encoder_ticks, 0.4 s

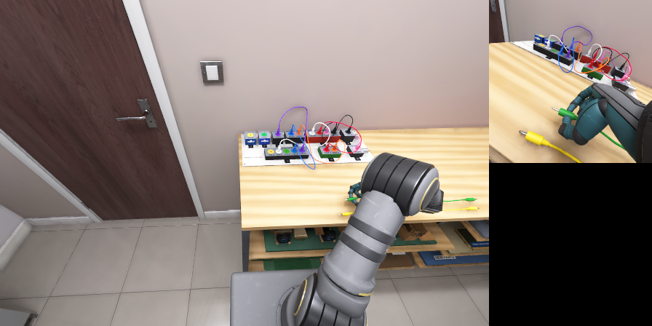R joints 30 39 -32 102 73 71 -93, 397 -247 31, 0 45 -89, 100 3 1, 2, tips 14 26 91, 16 46 93, 5 36 55. Torso joints 548. Base. Camera 19 154 645, 68 -3 -73, -4 -100 0
2391,2489,1685,3204,2875,2854,995,2,14,26,91,16,46,93,5,36,55,548,0,0,2048

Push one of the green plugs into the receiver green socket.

2155,2268,1699,3337,2859,2496,950,0,15,31,88,17,41,90,5,36,55,548,0,0,2048
